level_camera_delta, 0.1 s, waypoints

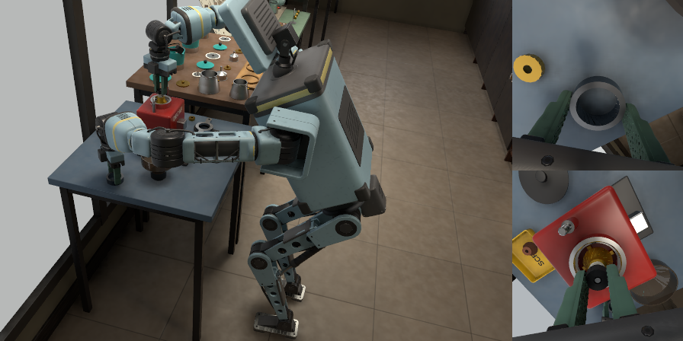R -268 817 1553, 0 100 0, 85 0 -53, 22. L -399 1053 1338, -1 100 0, 51 0 -86, 58. Base. Camera 1837, 5 59 80, 100 -9 0

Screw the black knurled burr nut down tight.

R502502500500462499511 L500500500500501499490 B500500500
